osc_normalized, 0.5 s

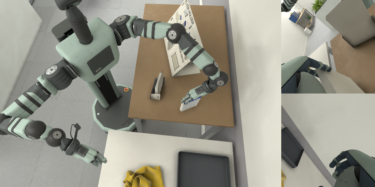R 500 -312 310, 47 1 -88, 80 43 42, 28, tips 13 12 91, 13 68 91, 5 37 62, -8 34 55. L 565 240 163, 2 0 -100, 47 88 0, 81, tips 12 11 102, 18 -77 108, 3 -101 102, -10 -84 102. Base. Camera 696 -194 1110, -34 24 -91, 69 72 -7

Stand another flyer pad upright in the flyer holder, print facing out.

[-0.001, -0.002, 0.000, 0.000, 0.000, 0.000, 0.31, 0.000, 0.000, 0.000, 0.000, 0.000, 0.000, 0.000, 0.000, 0.000, 0.000, 0.000, 0.000, -0.123, -0.061, -0.005, 0.001, 0.000, -0.548, -0.81, 0.000, 0.000, 0.000, 0.000, 0.000, 0.000, 0.000, 0.000, 0.000, 0.000, 0.000, 0.000, 0.000, 0.000, 0.000]
